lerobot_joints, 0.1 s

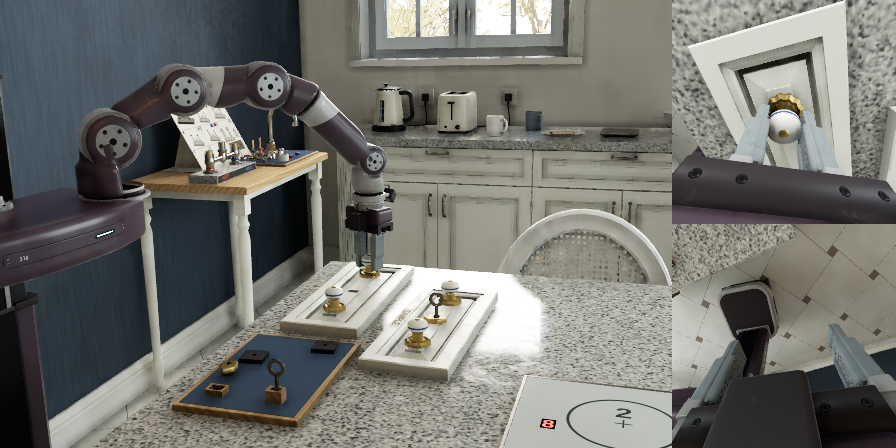R joints 30 -4 11 126 0 46 -30, 288 -317 286, 0 0 -100, 0 -100 0, 94. L joints 52 60 18 56 -1 46 -156, 378 597 50, -1 0 -100, 97 -24 -1, 33. Torso joints 786. Base. Camera 1188 -900 551, -50 84 -24, 86 50 -3
{"right_j1.pos": 29.8, "right_j2.pos": -4.3, "right_j3.pos": 11.4, "right_j4.pos": 126.5, "right_j5.pos": 0.0, "right_j6.pos": 46.4, "right_j7.pos": -29.8, "right_grip.pos": 100, "left_j1.pos": 51.9, "left_j2.pos": 59.5, "left_j3.pos": 18.4, "left_j4.pos": 56.4, "left_j5.pos": -0.6, "left_j6.pos": 45.9, "left_j7.pos": -155.7, "left_grip.pos": 35, "t1.pos": 786.1, "forward.pos": 0.0, "left.pos": 0.0, "turn_left.pos": 0.0}

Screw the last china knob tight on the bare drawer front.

{"right_j1.pos": 29.8, "right_j2.pos": -4.3, "right_j3.pos": 11.4, "right_j4.pos": 126.5, "right_j5.pos": 0.0, "right_j6.pos": 46.4, "right_j7.pos": -29.8, "right_grip.pos": 100, "left_j1.pos": 51.9, "left_j2.pos": 59.4, "left_j3.pos": 18.4, "left_j4.pos": 56.5, "left_j5.pos": -0.7, "left_j6.pos": 45.9, "left_j7.pos": -167.4, "left_grip.pos": 28, "t1.pos": 786.1, "forward.pos": 0.2, "left.pos": 0.1, "turn_left.pos": 0.0}
